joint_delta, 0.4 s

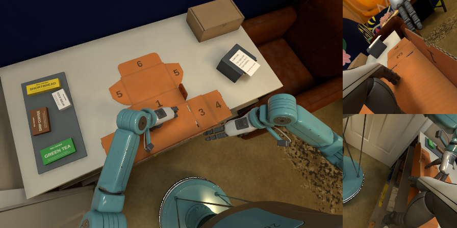R joints 21 39 -26 127 53 -92 -24, 353 -192 810, -8 -24 -97, 32 91 -25, 96, tips 24 23 125, 27 144 97, 3 145 110. L joints 48 14 -47 77 62 -66 -45, 512 18 766, 4 -2 -100, -16 99 -3, 94, tips 16 7 123, 21 -104 125, 5 -100 126. Torso joints 271. Base. Camera 345 124 1454, 25 -20 -95, -43 -90 8

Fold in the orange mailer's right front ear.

R416573558520533557469500t499501499i500502497m502507492 L498495490482488498505499t503498500i499501500m498498501 B500500500
